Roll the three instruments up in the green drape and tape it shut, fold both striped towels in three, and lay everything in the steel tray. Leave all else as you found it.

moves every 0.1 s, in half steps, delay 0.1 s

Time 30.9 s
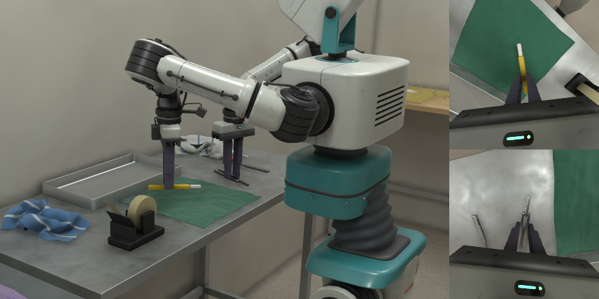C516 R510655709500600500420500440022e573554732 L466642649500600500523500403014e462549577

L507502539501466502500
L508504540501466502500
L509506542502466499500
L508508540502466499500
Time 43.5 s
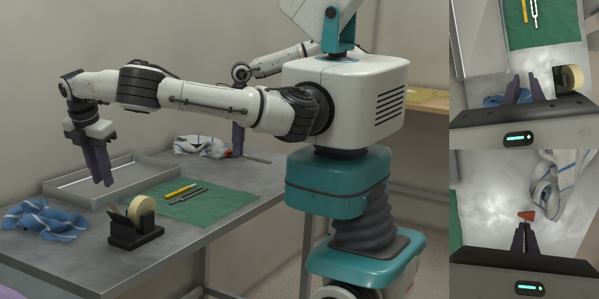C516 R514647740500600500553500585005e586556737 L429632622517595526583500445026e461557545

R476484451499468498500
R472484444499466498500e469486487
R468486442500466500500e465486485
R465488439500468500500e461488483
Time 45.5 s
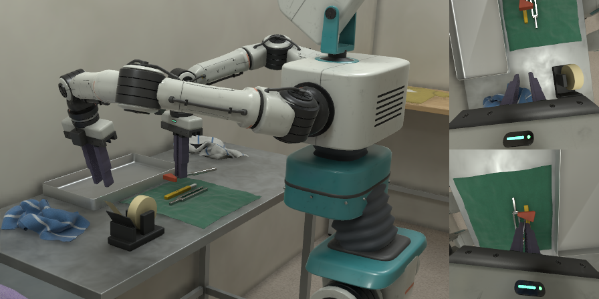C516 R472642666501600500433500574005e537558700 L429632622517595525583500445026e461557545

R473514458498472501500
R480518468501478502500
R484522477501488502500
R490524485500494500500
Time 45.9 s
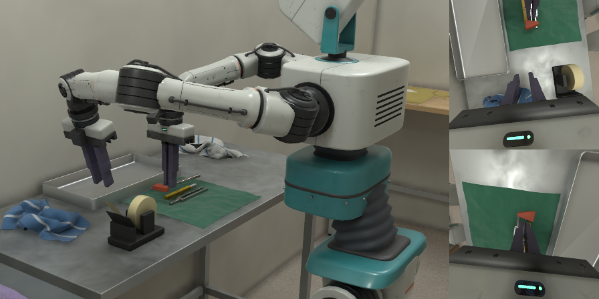C516 R466645656500600500418500558005e531563691 L429632622517595526583500445026e461557545

R494522492
R496514498
R499508498
hold
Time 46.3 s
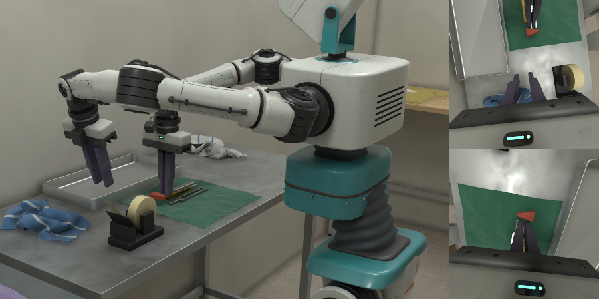C516 R465650654500600500417500556005e530566687 L429632622517595526583500445026e461557545

hold
hold
R500506500
R500514500
R500518500
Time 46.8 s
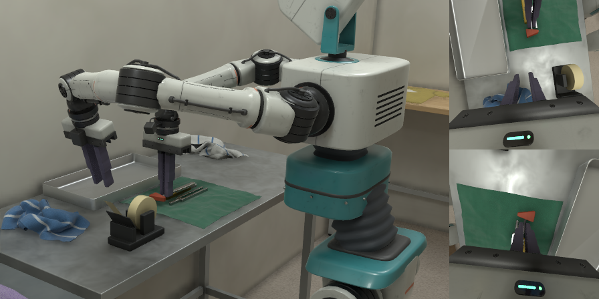C516 R465651654500600500417500556005e530567687 L429632622517595526583500445026e461557545

R500518500
hold
R500504500
hold
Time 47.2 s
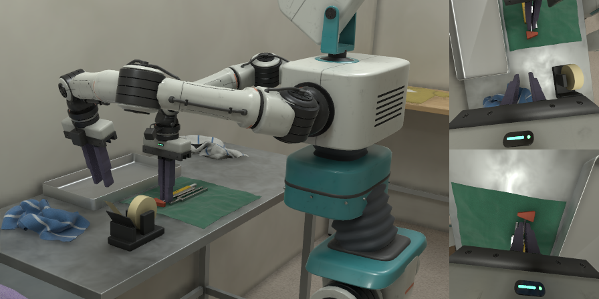C516 R465654653500600500417500556005e530569687 L429632622517595526583500445026e461557545

hold
R500498500500500500510
R500498500500500500507
hold
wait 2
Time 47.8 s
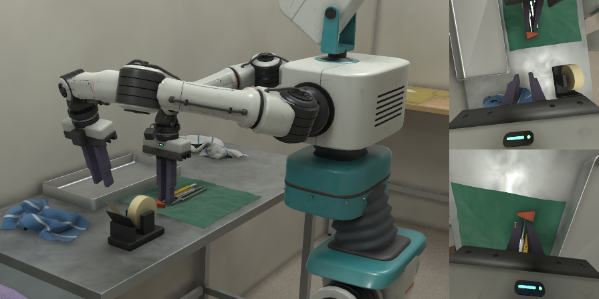C516 R465654653500600500417500556015e530569687 L429632622517595526583500445026e461557545

hold
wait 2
R500490500 L500500500500498500500
R501476502 L500500500499494498500
R502462503500502500500 L500500500496490498500
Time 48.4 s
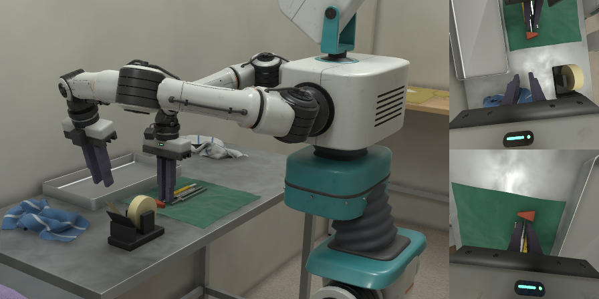C516 R465653653500600500417500556012e530568687 L429632622517595526584500445026e461557544

R502456503500506500500 L500500500494484499500
R505462511500518500500 L500500500493478497500
R508474519500528500500 L499502503493474497500
R510482529500532500500 L501504509492472498500
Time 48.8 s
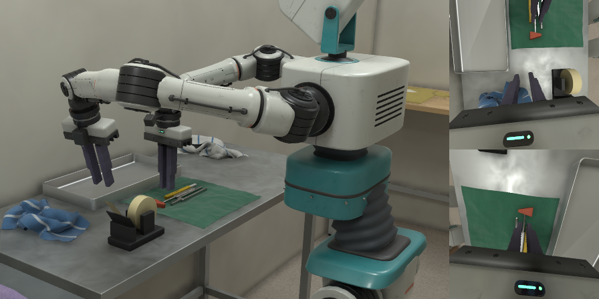C516 R465645655500600500421500561012e531563689 L429632622516596524590497456026e461556545

R514484541500532500500 L502504513491470497500
R517486549500532500500 L503504515491470497500
R517488554499534498500 L504506517492472498500e499484523
R518488558499534498500 L506506520492472498500
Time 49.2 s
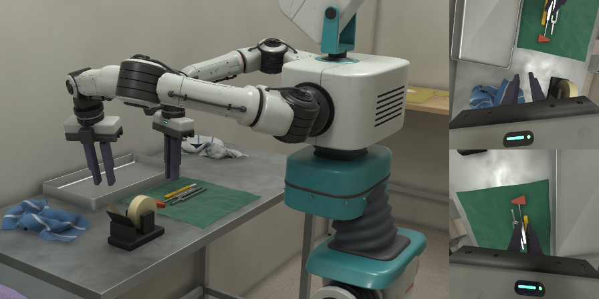C516 R468641663499600500438499579012e535559697 L429633624513597520597492477026e461554548

R519490560500532500500 L506506523492472498500
R517494556502532499500 L506508523492470498500
R513494554502532499500e520488525 L506508523492470498500
R511494548500532500500e517486522 L507508522492472498500
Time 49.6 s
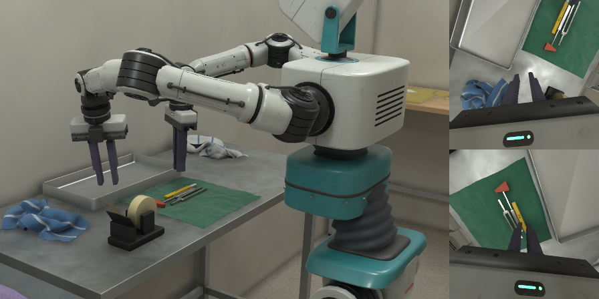C516 R472639676500600500461500592012e540557705 L431634629510598517600490500026e461552554

R509498542500532500500 L509508523493472497500
R505500535500532500500 L509508523493470497500
R503500532500532500500 L507510522493468500500
R500502529500532500500 L509510523492468503500
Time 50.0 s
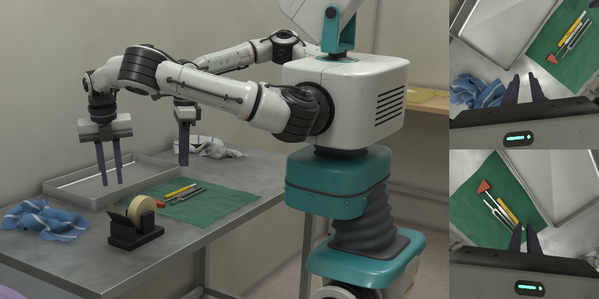C516 R474638686500600500485500599012e544555710 L432636634508599513597489523026e461550561

R500502529500532500500 L508508526494468502500e500506524
R501504526500532500500 L510510525494468502500e498510526
R498506526500532500500 L510512525494468502500e502500530
R498508526500532500500 L512510528494468502500
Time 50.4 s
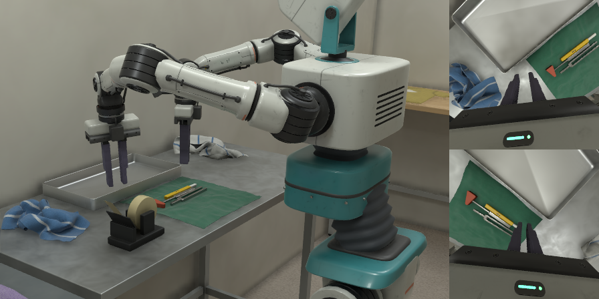C516 R474639692500600500507500600012e545555712 L434638639505599509589492544026e461551568

R500508524500532500500 L512512528494468502500
R498510521500530500500 L513512530494468502500
R495512518502532499500 L513512530494468502500
R494514516502532499500 L514514531494468502500e506510544
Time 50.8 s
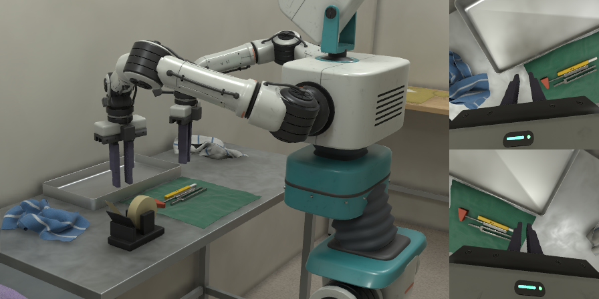C516 R474641698500600500534500594012e546556712 L437641646501600504573496568026e462550576

R493512515500528500500 L515514529494472502500e504518538
R496508508500518500500 L510508518496484501500e503512522
Le500504507
L500498500500498500500
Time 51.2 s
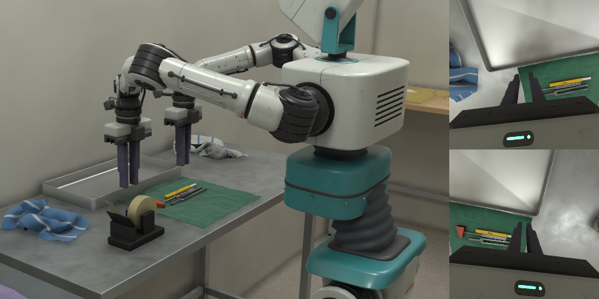C516 R473643701500600500553500585012e545558712 L440643652500600500559500581026e463553584

R500500500
hold
R500500500500500500519 L500502500500502500506
R500504500 L500506500500500500500
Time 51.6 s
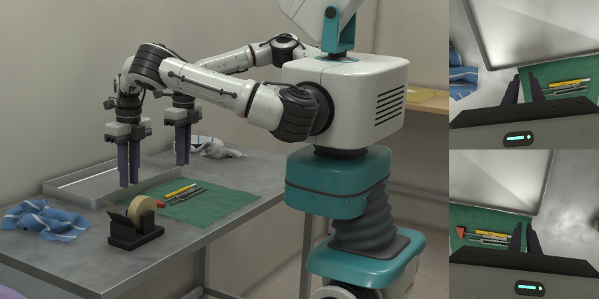C516 R473643700500600500553500585012e545558712 L440643652500600500558500581026e463553584

R498512501 L500512500
R498520501500502500500 L501518502500498500500
R498524501 L499524503
R498526501500502500500 L499526503500498500500
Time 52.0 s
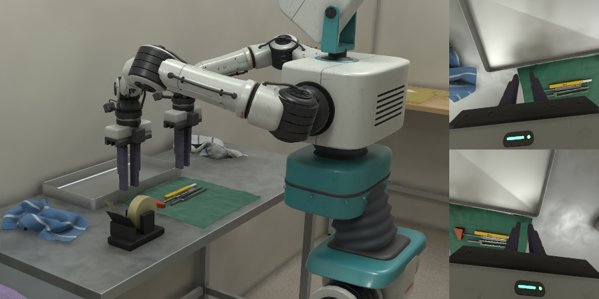C516 R472646701500600500553500585031e544559711 L440646652500600500558500582032e463554585

R498524501500502500500 L499526503
R500524500500502500500 L499524503500498500500
R500522500 L501520502
R500516500500502500500 L501516502500498500500
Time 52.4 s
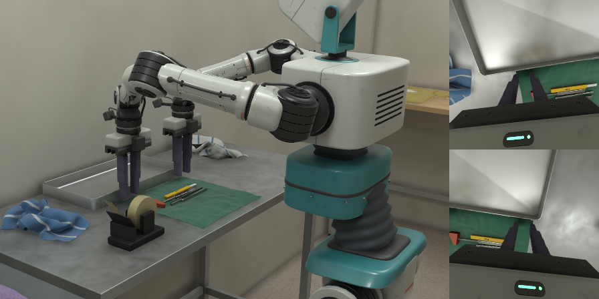C516 R472651701501600500555500584031e543562711 L440651653500600500556500583032e463557586

R500510500 L499510503
L498504501
R500502500 L500502500
hold
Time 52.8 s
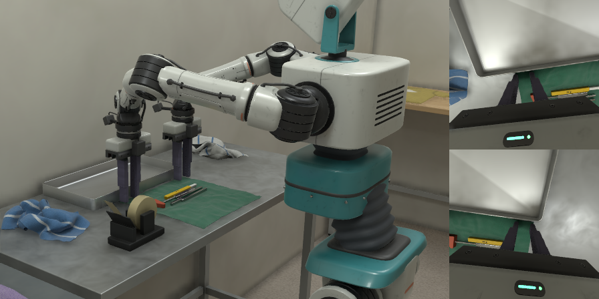C516 R472654701501600500555500583031e543564711 L440654653500600500556500583032e463559587

hold
R500502500 L500502500
R500504500 L500504500
R500506500 L500506500
R500506500 L500506500
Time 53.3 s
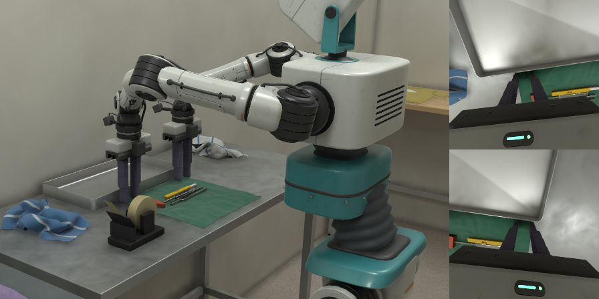C516 R472654701501600500555500583031e543564711 L440654653500600500556500583032e462559587

R498504501 L500504500
L500502500
R500500500
hold
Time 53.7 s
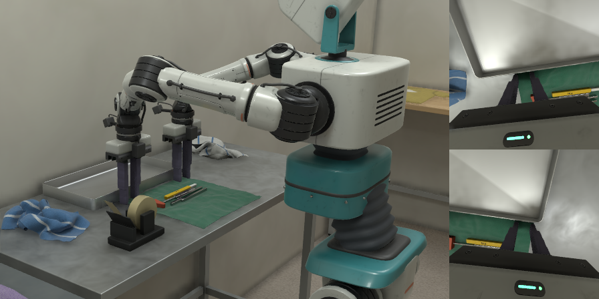C516 R472655701501600500555500583031e543565711 L440655653500600500556500583032e462560587

R500500500
R500502500 L500502500
R500504500 L500504500
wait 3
R498502497500500500497 L502504503500500500497
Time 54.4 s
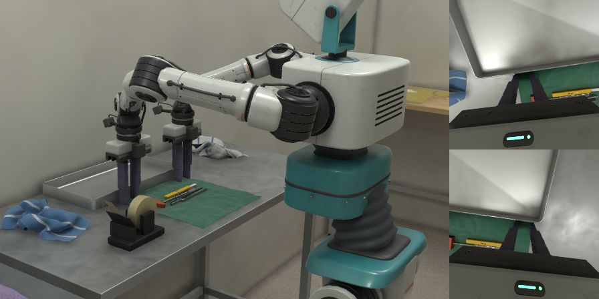C516 R472656701500600500555500583031e543565711 L440655653500600500556500583032e462560587

R497502495 L503504505
R495502493 L506504505
R495502493 L506504505
R495502493500500500497 L505504507500500500497
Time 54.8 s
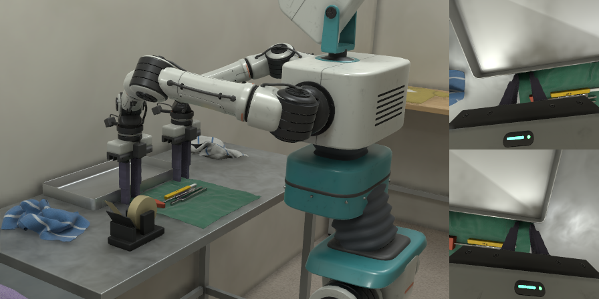C516 R472656700500600500555500583028e542565710 L440655654500600500556500583029e463560588

R495502493 L505504507
R497502495500500500497 L505504507500500500497
R497502495 L505504507
R498502497500500500497 L503504505500500500497
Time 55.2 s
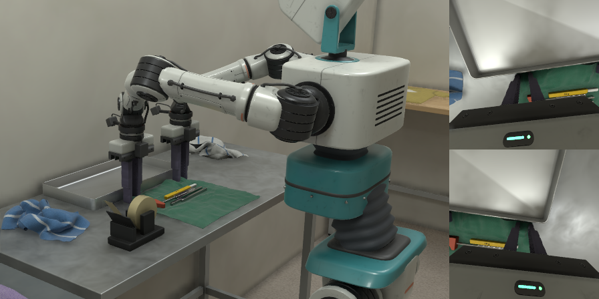C516 R471656698500600500555500583022e541565709 L441655655500600500555500583023e463560589

hold
R498502501500500500497 L502504499500500500497
hold
R500502500500500500497 L500504500499500498497
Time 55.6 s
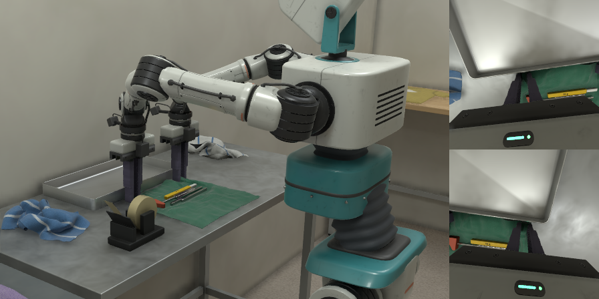C516 R470656698500600500555500583016e541565709 L442655656499600500555500583017e463560589

hold
R500502500500500500497 L500504500500500500497
hold
R500502500500500500497 L499504498500500500497
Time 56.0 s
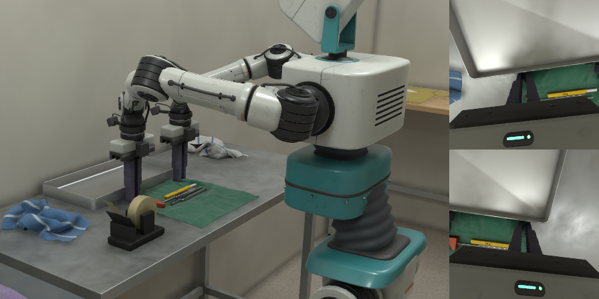C516 R470656698500600500555500583011e541565709 L442655656500600500555500583011e463560590

R500502500500500500495 L500504500500500500495
hold
hold
hold
hold
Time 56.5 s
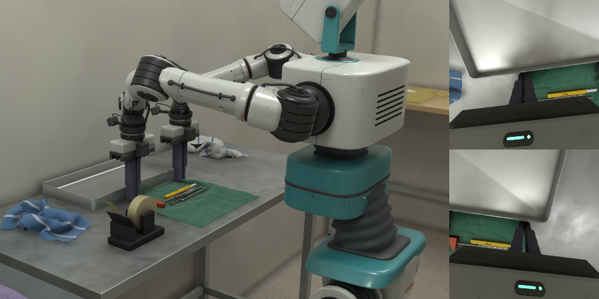C516 R470656698500600500555500583007e541565709 L442655656499600500555500583003e463560589

hold
hold
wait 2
R500494500501500502500 L501494497501500502500
R502482499505500507500 L502484496503500505500
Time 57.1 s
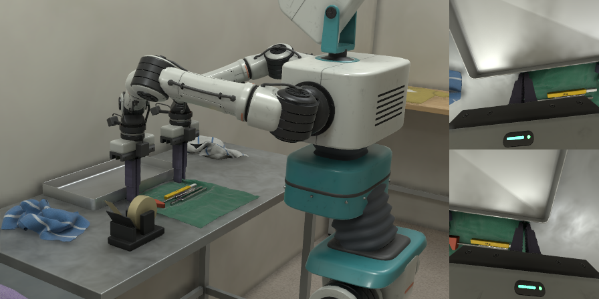C516 R470656698500600500555500583007e541565709 L442655656499600500555500583003e463560589

R505468497508500512500 L505472494508500512495
R509462496510500515500 L510464493510500515500
R511466495511500516500 L512466492512500518500e496470455
R513474494512500518500e528446512 L510472490512500521500e496476455
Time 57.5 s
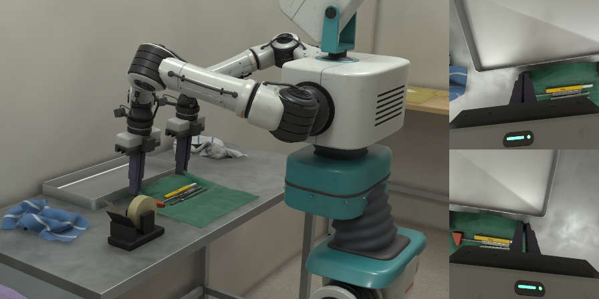C516 R472649697490599507555500583007e545558713 L443649654490599507555500583002e463553584

R515478490514500520500 L512478489514500520500e498478458
R516480489515500521500 L516482489514500520500e497486461
R518488490514500520500 L518488488512500521500e499490467
R518494490514500520500e515478504 L515492490512500521500e497498471
